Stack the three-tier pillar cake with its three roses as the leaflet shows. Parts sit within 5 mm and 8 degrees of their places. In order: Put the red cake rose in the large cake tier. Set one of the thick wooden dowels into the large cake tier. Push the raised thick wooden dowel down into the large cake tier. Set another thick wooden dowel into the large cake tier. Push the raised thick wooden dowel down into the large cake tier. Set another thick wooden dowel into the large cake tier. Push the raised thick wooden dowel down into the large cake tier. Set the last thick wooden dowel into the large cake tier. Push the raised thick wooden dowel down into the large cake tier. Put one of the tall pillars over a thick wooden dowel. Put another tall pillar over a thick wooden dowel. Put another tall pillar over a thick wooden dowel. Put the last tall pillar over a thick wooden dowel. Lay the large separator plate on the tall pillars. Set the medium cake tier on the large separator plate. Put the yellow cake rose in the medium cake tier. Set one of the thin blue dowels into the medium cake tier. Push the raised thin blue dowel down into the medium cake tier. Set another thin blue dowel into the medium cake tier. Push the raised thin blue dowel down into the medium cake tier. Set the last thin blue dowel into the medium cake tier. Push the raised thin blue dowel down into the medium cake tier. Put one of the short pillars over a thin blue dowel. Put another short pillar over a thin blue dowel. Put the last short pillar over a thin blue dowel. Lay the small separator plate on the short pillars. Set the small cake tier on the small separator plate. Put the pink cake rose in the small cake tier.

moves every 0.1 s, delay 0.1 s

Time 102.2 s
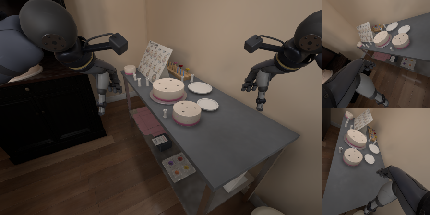C535 R572559350500600500513500599096t515488623i521606624m504606625r487607622l472604602e620554280 L464557342500600500487500401096t515512623i521394624m504394625r487393622l472396602e389541299 E507535

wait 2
R498500500500500501500
R494501500500499504500
R490502500499499506500e501499499
R486502500499499509500e502494497
R482502500499499511500e503495496
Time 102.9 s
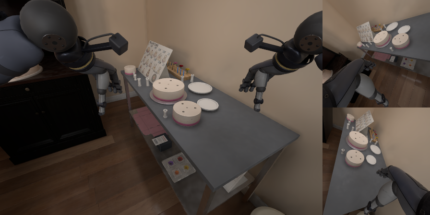C535 R569560350495600499512501599096t515488623i521606624m504606625r487607622l472604602e620554280 L464557342500600500487500401096t515512623i521394624m504394625r487393622l472396602e389541299 E507535

R478503499498499514500e503497496
R475501498497500517500e503496496
R473500497496500521500e504495494
R470498495495501523500e504495494
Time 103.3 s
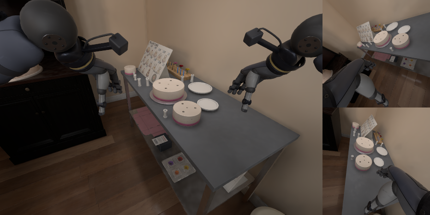C535 R559561349475597496510506599096t515488623i521606624m504606625r487607622l472604602e621552278 L464557342500600500487500401096t515512623i521394624m504394625r487393622l472396602e389541299 E507535

R469494494493503526500e504495494
R468491494491504529500e504494494
R469487495488506532500e505496493
R471482496486508535500e506495491
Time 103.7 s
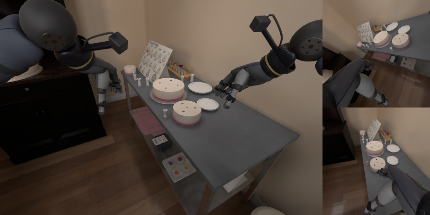C535 R545558347441580489509520598096t515488623i521606624m504606625r487607622l472604602e622549276 L464557342500600500487500401096t515512623i521394624m504394625r487393622l472396602e389541299 E507535

R474476498484510537500e505495492
R480470502481512539500e506494490
R488467507478515541500e506492489
R497464514476517543500e506493489
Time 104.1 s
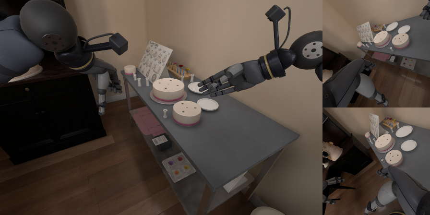C535 R532547346407535486504546589096t515488623i521606624m504606625r487607622l472604602e624547272 L464557342500600500487500401096t515512623i521394624m504394625r487393622l472396602e389541299 E507535

R508463520474519544500e506495489
R520465527471520546500e506496489
R532470533470522547500e506496489
R541476536469523548500e505495490
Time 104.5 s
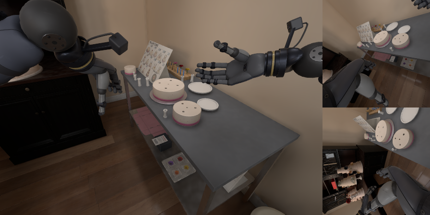C535 R535529356405470512485574566096t515488623i521606624m504606625r487607622l472604602e627544268 L464557342500600500487500401096t515512623i521394624m504394625r487393622l472396602e389541299 E507535

R545483535468522548500e504495491
R545491532467520549500e502493493
R539497527467518549500
R533502521468515548500
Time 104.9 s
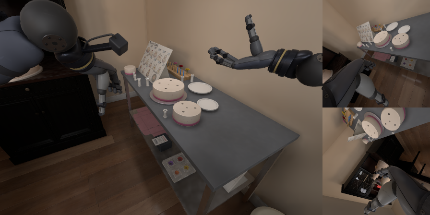C535 R555520372454435561446575539096t515488623i521606624m504606625r487607622l472604602e628542264 L464557342500600500487500401096t515512623i521394624m504394625r487393622l472396602e389541299 E507535

R528504516470514547500
R531506513472515545500
R540506510475518544500
R555507506477522544500
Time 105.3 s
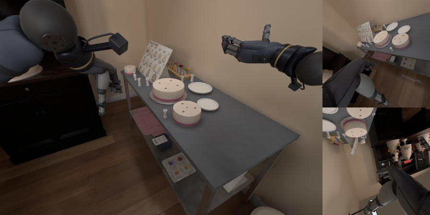C535 R571522381512459590412539529096t515488623i521606624m504606625r487607622l472604602e628538263 L464557342500600500487500401096t515512623i521394624m504394625r487393622l472396602e389541299 E507535

R569511500478526544500
R578517493479529544500
R579523484480530544500
R573528476481529543500
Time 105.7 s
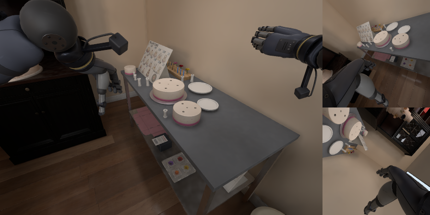C535 R601529381556512582418494556096t515488623i521606624m504606625r487607622l472604602e630537259 L464557342500600500487500401096t515512623i521394624m504394625r487393622l472396602e389541299 E507535

R563529470482528541500
R550529466483526538500
R537527464484523535500
R527524464485520533500
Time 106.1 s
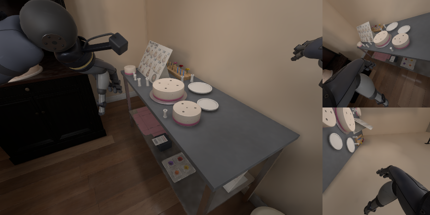C535 R628543368558567547459474588096t515488623i521606624m504606625r487607622l472604602e633540252 L464557342500600500487500401096t515512623i521394624m504394625r487393622l472396602e389541299 E507535

R519520465486517530500e504501488
R513517468487515526500e503500489
R508513471489513523500
R504510474490511520500
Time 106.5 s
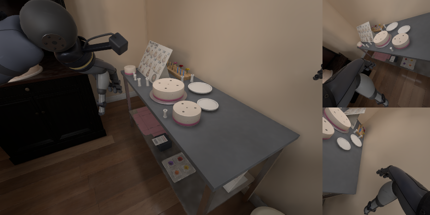C535 R636554352530594518494483598096t515488623i521606624m504606625r487607622l472604602e635541246 L464557342500600500487500401096t515512623i521394624m504394625r487393622l472396602e389541299 E507535

R502507478492508516500
R501505483493506513500
R500503487495504510500
R500501492497503506500
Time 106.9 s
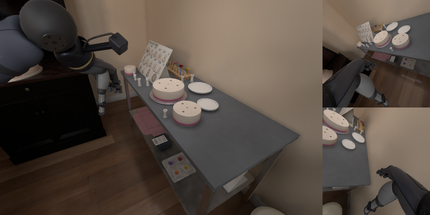C535 R636558342506600503510496599096t515488623i521606624m504606625r487607622l472604602e636542243 L464557342500600500487500401096t515512623i521394624m504394625r487393622l472396602e389541299 E507535

R500500496498502503500
R500500498
hold
R500500500
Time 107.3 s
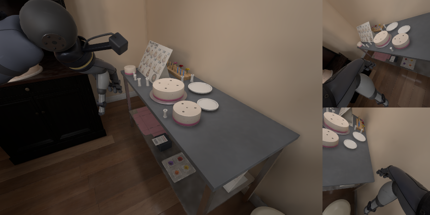C535 R636558339500600500513500599096t515488623i521606624m504606625r487607622l472604602e636543243 L464557342500600500487500401096t515512623i521394624m504394625r487393622l472396602e389541299 E507535

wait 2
Ri501500500r500495501
Rm501500500r500472499l501485506
Ri502500500m502500500r501440477l505454502
Rr502441452l507436478
Rr504465447l506452454
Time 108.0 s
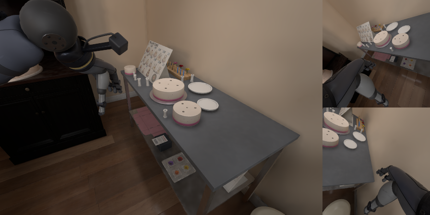C535 R636558339500600500513500599096t515488623i522606624m505606625r486575620l473586609e636543243 L464557342500600500487500401096t515512623i521394624m504394625r487393622l472396602e389541299 E507535

Rr502491466l504479458
Rl501499479
Rr500500497l500502494
Rl500501497 B500500501
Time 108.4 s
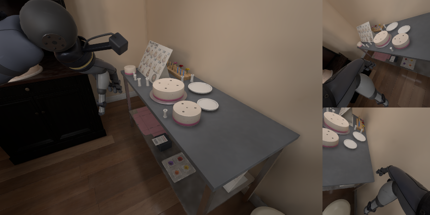C535 R636558339500600500513500599096t515488623i523606624m506606625r490540567l478538563e636543243 L464557342500600500487500401096t515512623i521394624m504394625r487393622l472396602e389541299 E507535

B500500506
Rl501500498 B500500513
B500500522
B500500530
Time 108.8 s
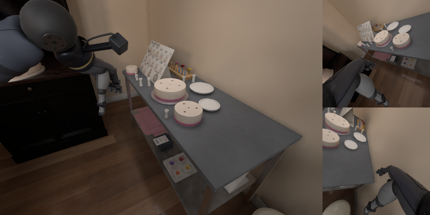C535 R636558339500600500513500599096t515488623i523606624m506606625r490540566l478539561e636543243 L464557342500600500487500401096t515512623i521394624m504394625r487393622l472396602e389541299 E507535

R498499501 L498500500 B500500538
B500500545
R499500501 B500500551
B500500557
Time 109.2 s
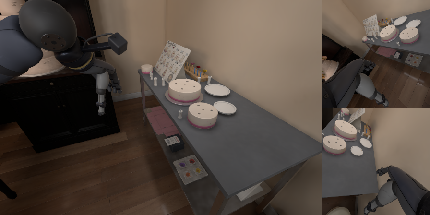C535 R636558339500600500513500599096t515488623i523606624m506606625r490540566l479539560e636543243 L464557342500600500487500401096t515512623i521394624m504394625r487393622l472396602e389541299 E507535

B500500563
L499500499 B500500569
R499499500 B500500573
B500500576
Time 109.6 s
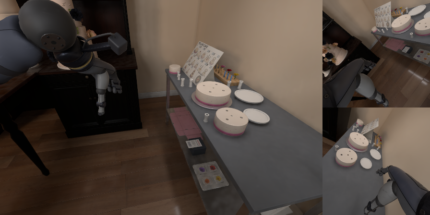C535 R636558340500600500513500599096t515488623i523606624m506606625r490540566l479539560e636543243 L464557342500600500487500401096t515512623i521394624m504394625r487393622l472396602e389541298 E507535

R499499500 B500500579
R499500500500499500500 B500500582
B500500584
B500500585
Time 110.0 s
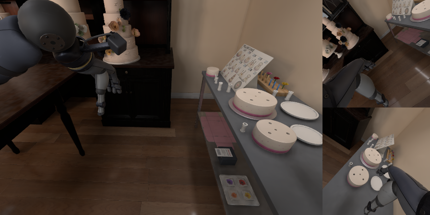C535 R636558340500600500513500599096t515488623i523606624m506606625r490540566l479539560e636542243 L463557342500600500487500401096t515512623i521394624m504394625r487393622l472396602e389541298 E507535

B500500585
B500500584
B500500583
B500500580
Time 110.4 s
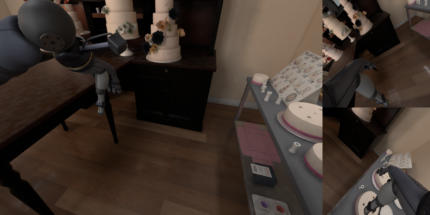C535 R635558340500600500512500599096t515488623i523606624m506606625r490540566l479539560e636542243 L464557342500600500487500401096t515512623i521394624m504394625r487393622l472396602e389541298 E507535

B500500577
B500500573
B500500569
B500500564
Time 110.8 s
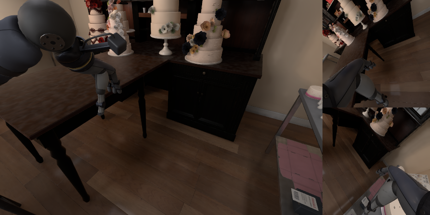C535 R635558340500600500512500599096t515488623i523606624m506606625r490540566l479539560e636542243 L464557342500600500487500401096t515512623i521394624m504394625r487393622l472396602e389541298 E507535

R501500499 B500500558
B500500552
B500500545
L501499500 B500500538
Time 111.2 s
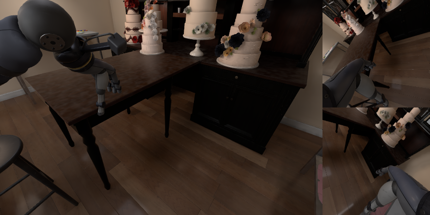C535 R636558340500600500512500599096t515488623i523606624m506606625r490540566l479539560e636543243 L464557342500600500487500401096t515512623i521394624m504394625r487393622l472396602e389541298 E507535

R501500499 B500500530
L501500500 B500500523
R501500499500501500500 B500500515
R501499499 L501500500
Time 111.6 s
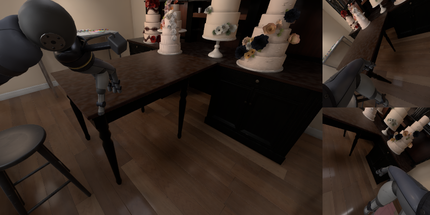C535 R636558339500600500512500599096t515488623i523606624m506606625r490540566l479539560e636543243 L464557342500600500487500401096t515512623i521394624m504394625r487393622l472396602e389541298 E507535

B502500500
R501500499 B505500495
B510500491
B515500487
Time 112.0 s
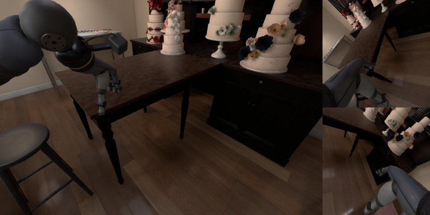C534 R636558339500600500513500599096t515488623i523606624m506606625r490540566l479539560e636543243 L464557342500600500487500401096t515512623i521394624m504394625r487393622l472396602e389541299 E507535

B520500484
B525500480
L501500501 B529499476
B534499472
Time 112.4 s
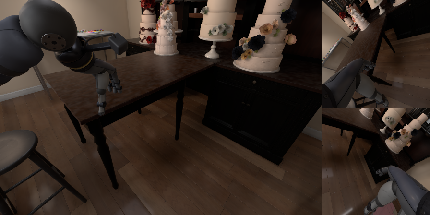C535 R636558339500600500513500599096t515488623i523606624m506606625r490540566l479539560e636543243 L464557342500600500487500401096t515512623i521394624m504394625r487393622l472396602e389541299 E507535

R501501500 B538499470
B542499468
B545499464
R501500500 L501500500 B549498461
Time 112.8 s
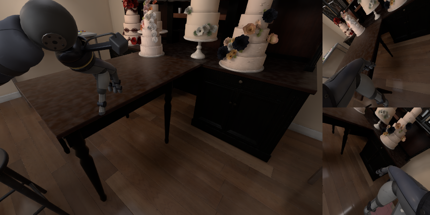C535 R636558339500600500513500599096t515488623i523606624m506606625r490540566l479539560e636543243 L464557342500600500487500401096t515512623i521394624m504394625r487393622l472396602e389541299 E507535

B553498457
B557498455
B559497454
B562497450
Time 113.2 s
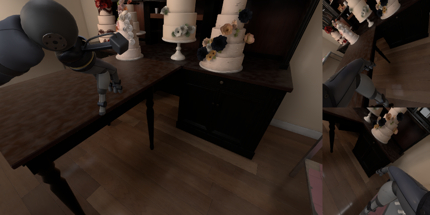C535 R636558339500600500513500599096t515488623i523606624m506606625r490540566l479539560e636543243 L464557342500600500487500401096t515512623i521394624m504394625r487393622l472396602e389541299 E507535

B565497449
L501500500 B568497448
B569496445
B571496443
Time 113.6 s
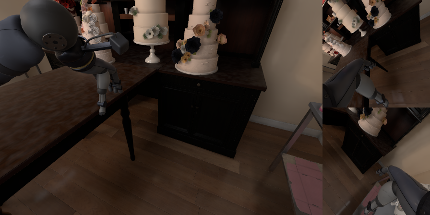C535 R636558339500600500513500599096t515488623i523606624m506606625r490540566l479539560e636543243 L464557342500600500487500401096t515512623i521394624m504394625r487393622l472396602e390541299 E507535

R501500499 B573496443
R501500499 B574496443
B575496441
B576495441
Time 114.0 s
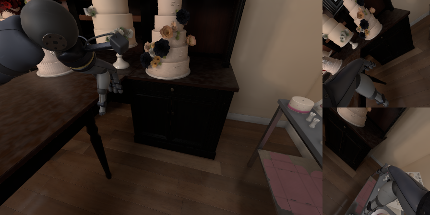C535 R636558339500600500513500599096t515488623i523606624m506606625r490540566l479539560e636543242 L464557342500600500487500401096t515512623i521394624m504394625r487393622l472396602e390541299 E507535

B577495440
B576495441
B576496442
B575496442
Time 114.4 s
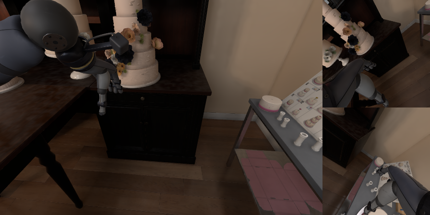C535 R636558339500600500513500599096t515488623i523606624m506606625r490540566l479539560e636543242 L464557342500600500487500401096t515512623i521394624m504394625r487393622l472396602e389541299 E507535

B575495441
B574495441
B572496445
B570496447
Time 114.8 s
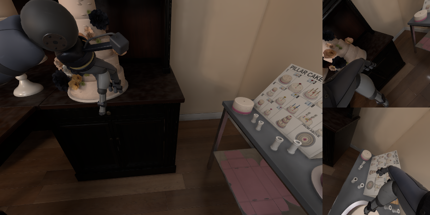C535 R637558339500600500513500599096t515488623i523606624m506606625r490540566l479539560e637543242 L464557342500600500487500401096t515512623i521394624m504394625r487393622l472396602e390541299 E507535

B568496447
B566496448
B564496451
B561497453
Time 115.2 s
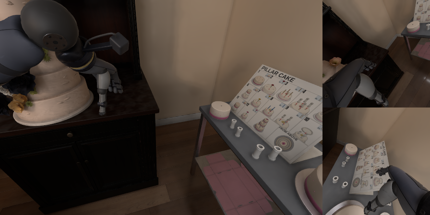C535 R636558339500600500513500599096t515488623i523606624m506606625r490540566l479539560e636543242 L464557342500600500487500401096t515512623i521394624m504394625r487393622l472396602e390541299 E507535

B558497457
B555497459
B552497461
B548498466
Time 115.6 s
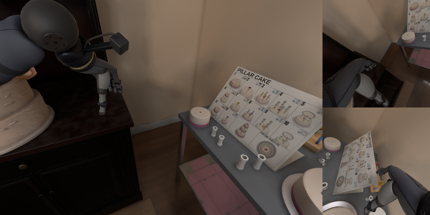C535 R636558339500600500513500599096t515488623i523606624m506606625r490540566l479539560e636543242 L464557342500600500487500401096t515512623i521394624m504394625r487393622l472396602e390541299 E507535

B544498469
R499499499 B539498472
R499499499 B535499475
B531499480
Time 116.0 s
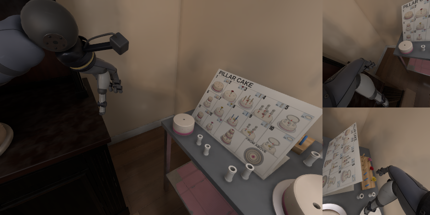C535 R636558339500600500513500599096t515488623i523606624m506606625r490540566l479539560e636543242 L464557342500600500487499401096t515512623i521394624m504394625r487393622l472396602e389541299 E507535

R499499500 L499499499 B527499483
R499499501 L498500499 B523499486
R499499500 B518500491
B513500493
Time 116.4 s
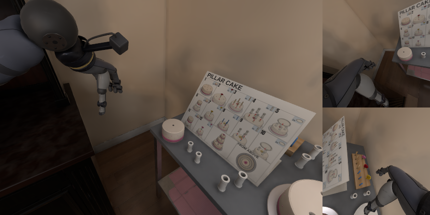C535 R636558339500600500513500599096t515488623i523606624m506606625r490540566l479539560e636543242 L464557342500600500487500401096t515512623i521394624m504394625r487393622l472396602e389541299 E507535

B508500495
B504500496
hold
hold
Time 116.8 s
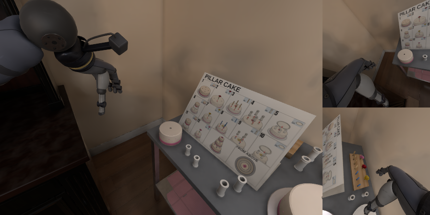C535 R636558339500600500513500599096t515488623i523606624m506606625r490540566l479539560e636543243 L464557342500600500487500401096t515512623i521394624m504394625r487393622l472396602e389541299 E507535

hold
hold
hold
hold
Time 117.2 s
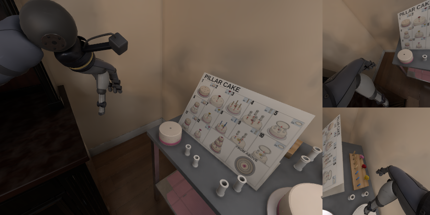C535 R636558339500600500513500599096t515488623i523606624m506606625r490540566l479539560e636543243 L464557342500600500487500401096t515512623i521394624m504394625r487393622l472396602e389541299 E507535

hold
hold
hold
E487502
E462507
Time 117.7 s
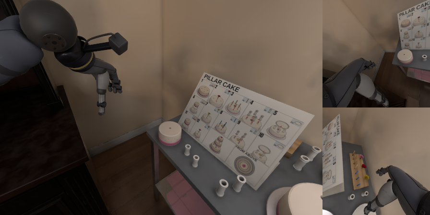C535 R636558339500600500513500599096t515488623i523606624m506606625r490540566l479539560e636543243 L464557342500600500487500401096t515512623i521394624m504394625r487393622l472396602e389541299 E507535

E428513
E396519
E372523
E361526
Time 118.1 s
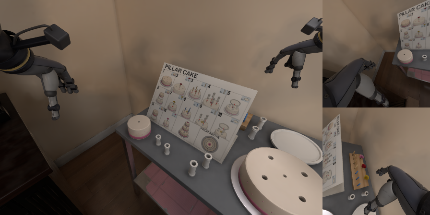C538 R596557376500600500482500598096t515488623i523606624m506606625r490540566l479539560e625541284 L431556326500600500518500402096t515512623i521394624m504394625r487393622l472396602e373540262 E490538

E365525
E382522
E411516
E447510
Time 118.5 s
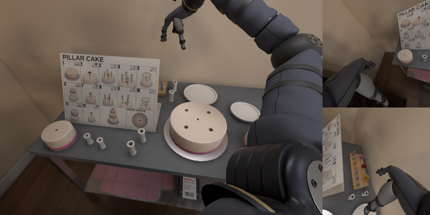C544 R504555405500600500433500574096t515488623i523606624m506606625r490540566l479539560e577539343 L390554275500600500567500426096t515512623i521394624m504394625r487393622l472396602e375538190 E458544

hold
hold
hold
hold
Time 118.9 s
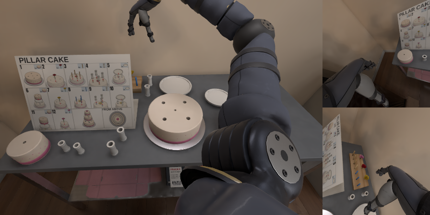C545 R481554404500600500424500565096t515488623i523606624m506606625r490540566l479539560e562539352 L385553261500600500576500435096t515512623i521394624m504394625r487393622l472396602e381537174 E450545

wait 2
B500500501
B500500508
B500500516
B500500518
B502500510
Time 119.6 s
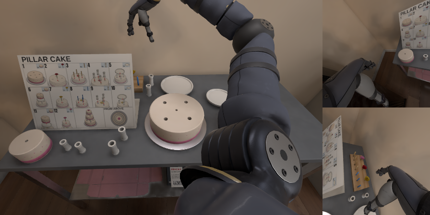C545 R481554404500600500424500565096t515488623i523606624m506606625r490540566l479539560e561539352 L385553261500600500576500435096t515512623i521394624m504394625r487393622l472396602e381537174 E450545

B512500502
B527500499
B536500501
B535500503
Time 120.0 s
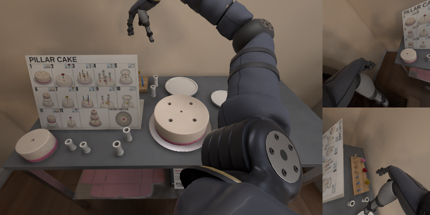C545 R480553404500600500424500565096t515488623i523606624m506606625r490540566l479539560e560539353 L385552261500600500576500435096t515512623i521394624m504394625r487393622l472396602e380538175 E450545

B522500503
hold
hold
hold
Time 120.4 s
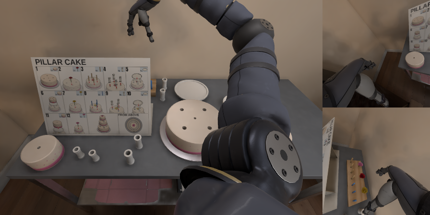C545 R481555404501600499424501565096t515488623i523606624m506606625r490540566l479539560e563539351 L385554261501600499576499435096t515512623i521394624m504394625r487393622l472396602e383537173 E450545

hold
hold
hold
hold
